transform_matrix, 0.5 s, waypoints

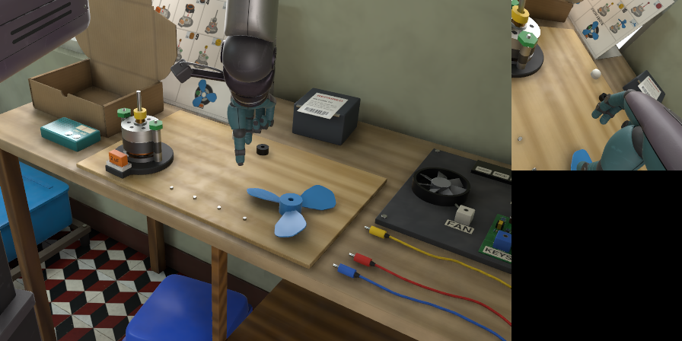R 400 -223 108, -1 -1 -100, 99 16 -1, 62, tips 15 8 124, 24 85 125, 6 85 126, -10 40 66, -21 39 59. Base. Camera -455 -411 583, 84 16 -51, 20 -98 3
matrix: -0.157 0.988 -0.007 0.400 0.988 0.157 -0.009 -0.223 -0.008 -0.008 -1.000 0.108; gripper: 0.062; thumb: 0.015 0.008 0.124; index: 0.024 0.085 0.125; middle: 0.006 0.085 0.126; ring: -0.010 0.040 0.066; little: -0.021 0.039 0.059
base: 0.000 0.000 0.000

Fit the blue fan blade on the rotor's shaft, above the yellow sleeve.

matrix: -0.145 0.989 -0.025 0.366 0.989 0.145 -0.003 -0.320 0.001 -0.025 -1.000 0.069; thumb: 0.015 0.007 0.124; index: 0.024 0.086 0.125; middle: 0.006 0.085 0.125
